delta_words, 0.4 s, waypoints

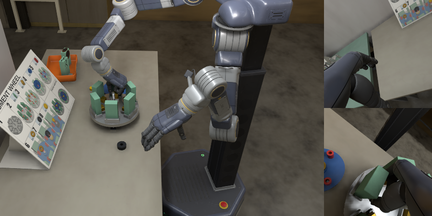R -173 897 1164, -17 98 8, 98 17 11, 10, tips 15 29 124, 16 62 126, 7 45 63, -10 43 56, -22 42 51. L 33 713 703, 0 100 0, 98 0 22, 96, tips 15 12 123, 21 -106 124, 4 -106 125, -13 -107 122, -28 -104 102. Base. Camera 987, 2 64 77, 100 -4 0

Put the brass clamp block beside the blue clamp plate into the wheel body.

R left 2 down 6 tipright 5 close 10t504518495i502484494r500499500l501498501 L right 0 tipaway 0 B500500500
